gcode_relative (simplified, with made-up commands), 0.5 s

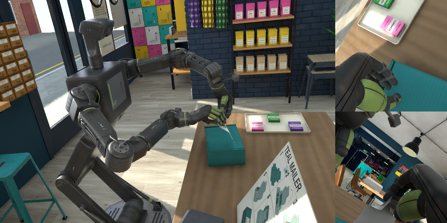R 590 -75 1008, 80 12 -58, 58 9 81, 0, tips 12 47 121, 21 51 124, 3 58 126, -12 51 120, -27 53 110. L 594 57 975, -6 -37 -93, -41 -84 36, 14, tips 15 -32 124, 21 -61 125, 4 -62 126, -13 -62 122, -28 -65 110. Base. Camera 692 -1099 1523, -28 87 -40, 96 26 -12

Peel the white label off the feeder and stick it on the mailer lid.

T1 G91 G1 X11.1 Y45.7 Z-2.1 A0.3 B0.0 C2.4 S0.0
T1 M100 (thumb) 1.0 1.6 -1.0
T1 M100 (index) 0.0 -1.7 -0.3
T1 M100 (middle) 0.4 -1.5 -1.5
T1 M100 (ring) -0.3 -0.9 0.3
T2 G91 G1 X0.2 Y1.1 Z-0.2
